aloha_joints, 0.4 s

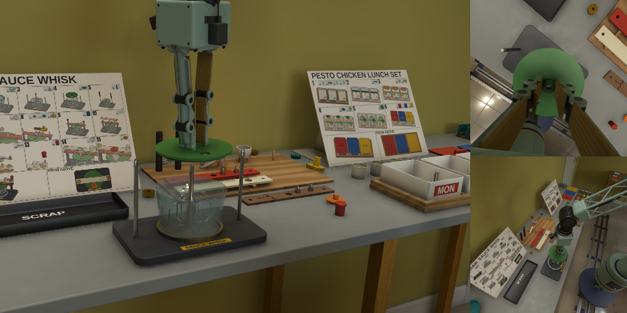R joints 69 18 110 -2 53 -7, 249 -598 1068, -3 0 -100, -87 -49 3, 26. Torso joints 22. Base. Camera 651 259 1303, -48 -83 -28, -87 48 6
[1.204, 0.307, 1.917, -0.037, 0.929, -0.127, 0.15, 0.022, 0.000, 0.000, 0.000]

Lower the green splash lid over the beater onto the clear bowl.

[1.210, 0.308, 1.929, -0.010, 0.905, -0.149, 0.00, 0.022, 0.000, 0.000, 0.000]
